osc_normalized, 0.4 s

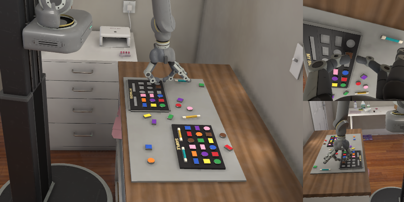R 472 197 44, 6 2 -100, 94 34 7, 14, tips 0 -21 158, 30 123 158, 0 17 160, -30 121 160. Base. Camera 517 -1406 899, -4 86 -52, 99 10 8

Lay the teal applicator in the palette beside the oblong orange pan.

[0.216, 0.191, 0.018, 0.006, -0.006, 0.750, 0.83, 0.000, 0.008, -0.002, 0.000, 0.009, -0.009, 0.000, 0.010, 0.001, 0.000, 0.011, -0.013, 0.000, 0.000, 0.000]
